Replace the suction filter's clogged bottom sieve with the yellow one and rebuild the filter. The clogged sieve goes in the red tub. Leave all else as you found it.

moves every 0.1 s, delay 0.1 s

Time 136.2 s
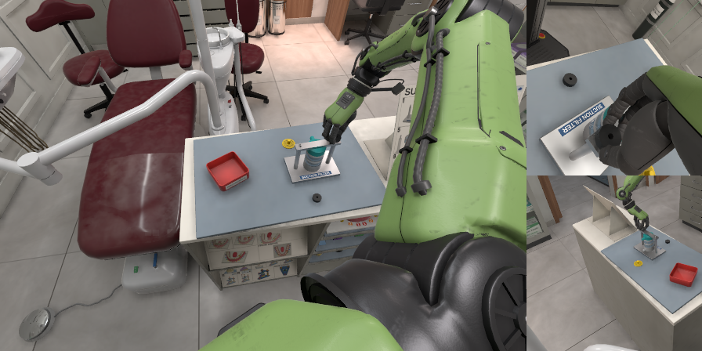C554 R558625379501600508424506436017t514530624i524565625m506560624r490541560e569535335

Rt502508498i499495499m500498499r500501497
Rt502506499i499497499m500499500
Rt502504499i500498499
Rt501502500i500499500m500499500r500500501
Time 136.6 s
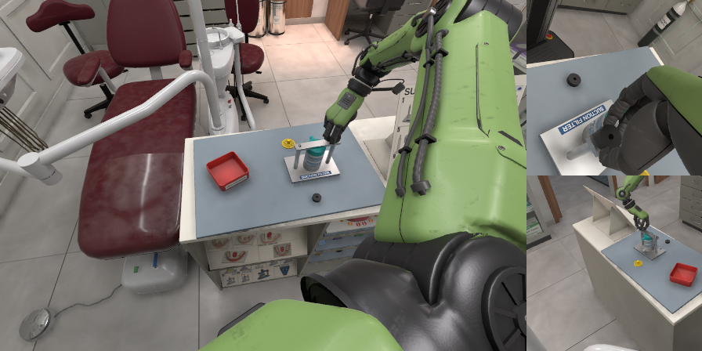C554 R558626378501600509425507434019t514529624i524565625m506561625r490542557e569536335

R501500499499503499500t500500499i500501500m500501500
R500498500496512496500t500498500i500502500m500502500
R499496501494523494500t500497500i500503500m500504500
R499496501494530495500t500496500i500504500m500504499
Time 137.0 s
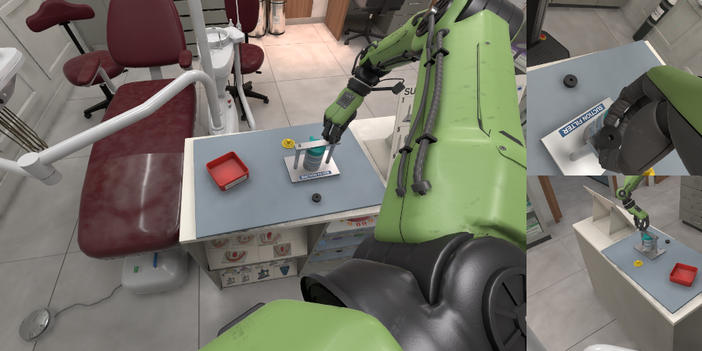C554 R558625378506600504418507444023t514527624i524567625m506563625r490542558e569535335

R500498501495532498500t501495500i500505500m500509499r500499504
R501500501496533500500i500503500m501507500r500499506
R501501501495533502500
R500500501493534503500r500500504
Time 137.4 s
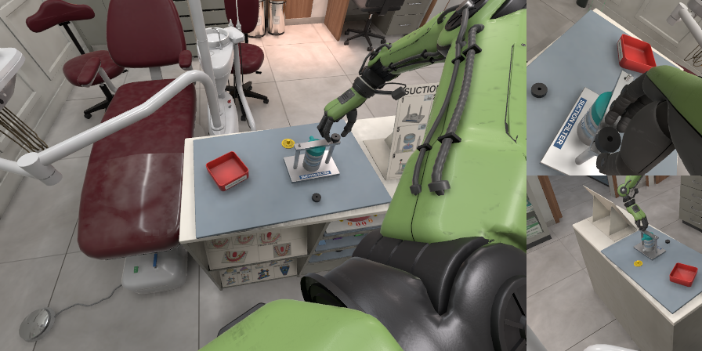C554 R558625379507599491400506495034t515522624i524572625m506571625r490541563e578534330

R500500502491534503500r500500503
R501502502490531503500
R501503502491526503500
R500502501495516502500
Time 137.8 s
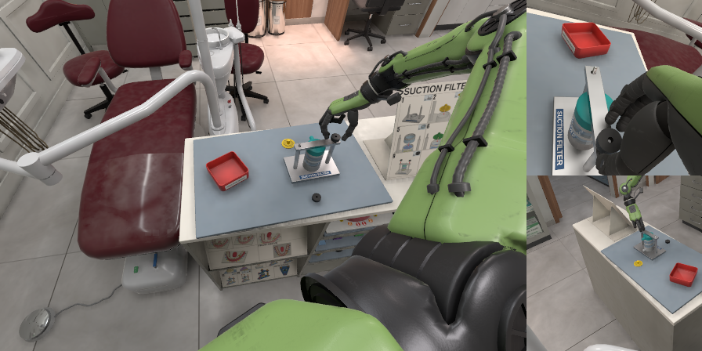C554 R558625379497598478407505536035t515522624i524572625m507571625r490541566e584535326

R500501500
hold
R500500500
R500500500500500500500t500503500i500497500m500496500
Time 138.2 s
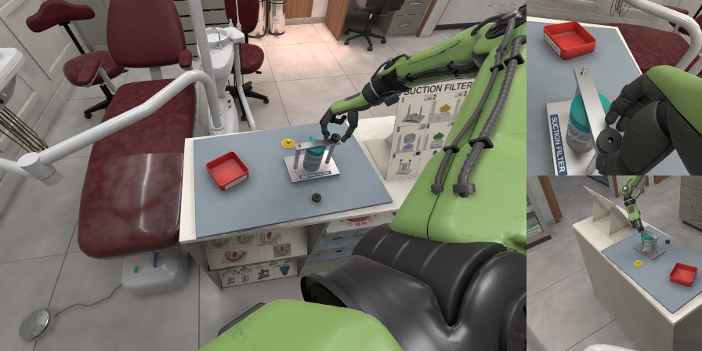C554 R557626379493597476410505544035t515522624i524572625m507571625r490541566e586536325

Rt500504500i500496500
R500501500m500495500
R500501500500499500500t500500501i500496500m500495500
Rt500498500i500496500
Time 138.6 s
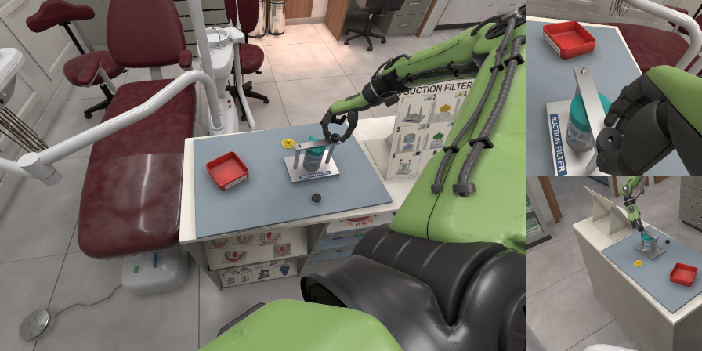C554 R558625379493597476410505544028t515524624i524567625m507566625r490541566e586536325

R499500500501499499500t500499500i500499500m499500500
R499500500501498499500t501514497i499496499m499495498r500500499
Rt503531490i498488496m499487494r500500497
R500500499501497500500t501507499i500498500m500498500r500499500
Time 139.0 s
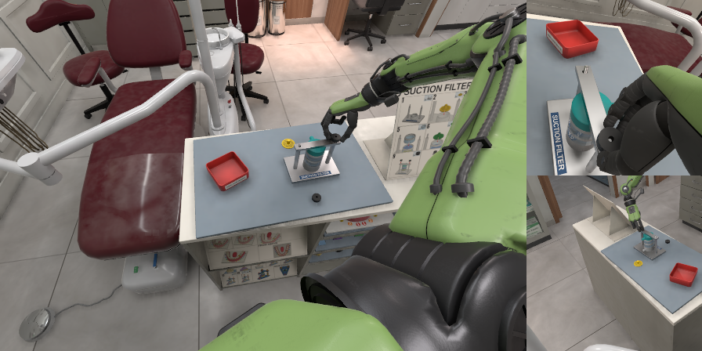C554 R558626379495597476409505542022t515526624i523564624m506563624r490541565e586535325

R498499499504488498500t502523492i499491497m500491496r500500499
R497499499507479497500t504537483i498482493m500483491r500500497
R497499498509472497500t504539482m500482491r500500497
R497499497509466497500t504537483i497481493m499482491r500500497
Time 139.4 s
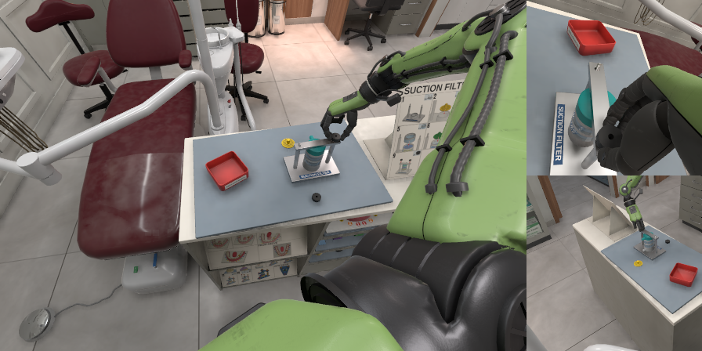C554 R558626379503599486401506516018t516529623i525563624m507561624r490540562e582534327

R498499495507465497500t503533486i496483494m499484493r500500497
R498499496506465498500t503527490i497487496m499489496
R499499497504465499500t502521493i498490497m500492497r500501497
R501500498504467501500t502515496i499493499m500495498r500501497
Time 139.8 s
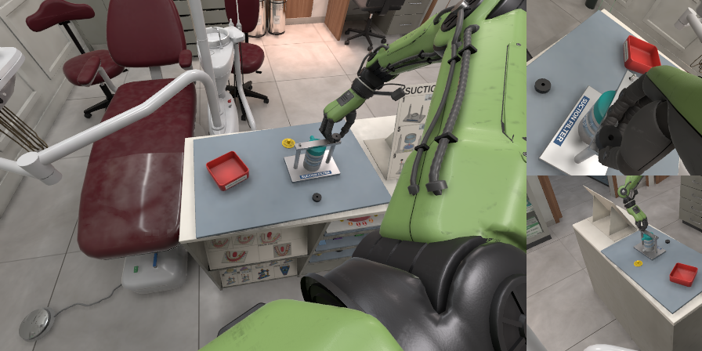C554 R557625378510600499407509464018t515529624i524563624m506560624r490541559e572534333

R501500498505471504500t501510497i499495499m500496498
R502500499506476506500t501506499i499497500m500499500r500501498
R502501499504486505500t500503500i499499500m500501500r500502500
Rr500501501
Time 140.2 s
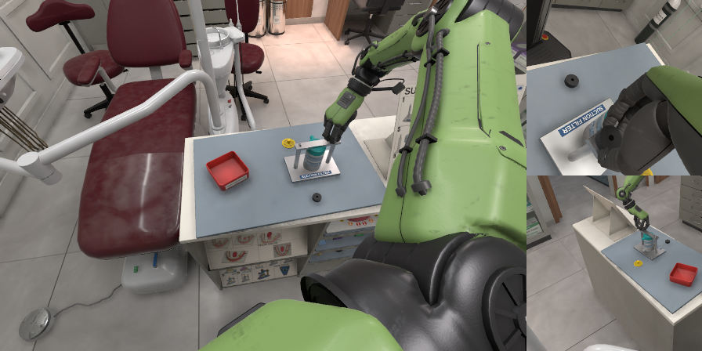C554 R558625378501600508424506435020t515527624i523563625m506561625r490542556e569535335

R501501501t500504499m500499499r500500502
Rr500499502
Rt501503499
Rt500501500i500499500m500499500r500500499
R501500501500502499500t500499500i500501500m500501500
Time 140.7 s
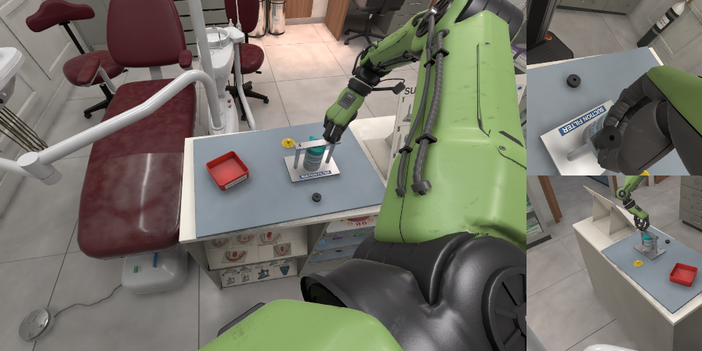C554 R558625378501600508424506435021t515527624i523564625m506562625r490542558e569535335

R500498501497512496500t500497500i500502500m500502500r500501499
R499496502494523494500t500496500i500503500m500504500
R499496501494529495500t500495500i500504500m500504500
R500498501495531498500i500506500m500507500r500499504
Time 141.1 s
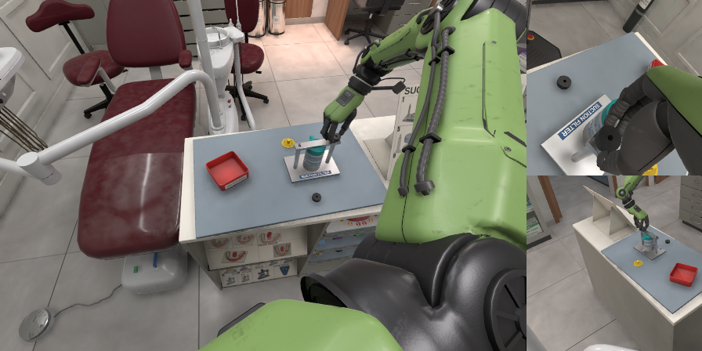C554 R558624379508600501412508454028t515524624i523567625m506565625r490543557e570535334

R500500501496532500500i500504500r500499505
R500500501495533502500r500499505
R500500501493534502500r500499505
R501500501491534503500t500501500
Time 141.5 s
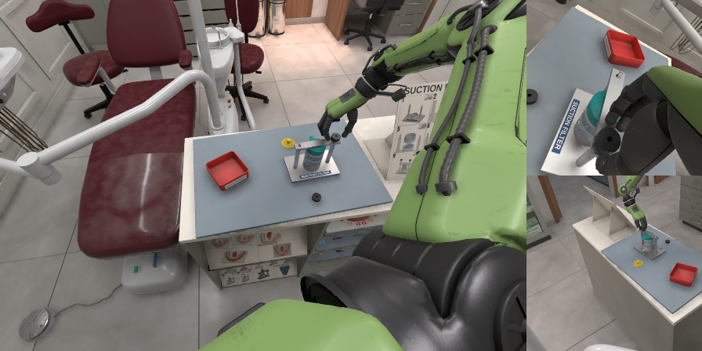C554 R557624379504599487400505507036t515521624i523571625m506572625r490541563e580534329

R501502502490531503500r500499503
R501503501491527502500
R500502501495516502500
hold
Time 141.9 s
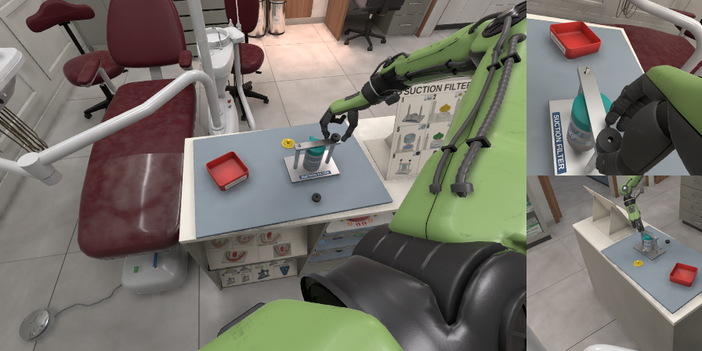C554 R558626379494597476410505543035t515522624i523571625m506572625r490540566e585536326

R500501500
hold
Rt500504500i500496500m500496500
Rt500505500i500495500m500495500
Ri500495500
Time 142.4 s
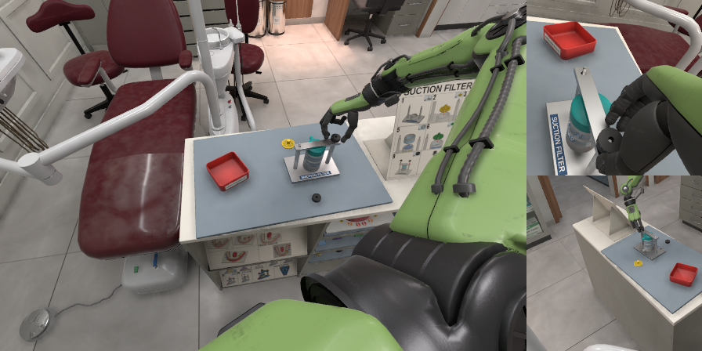C554 R558626379493597476410505544033t515523624i523571625m506571625r490540566e586536325

R499501500500499499500t500501500i500495500m500495500
Rt501511497i500495498m500496498r500500499
R499500500500499500500t503528490i499488496m500489495r500500497
R500500500501498500500t505542480i498482492m499483491
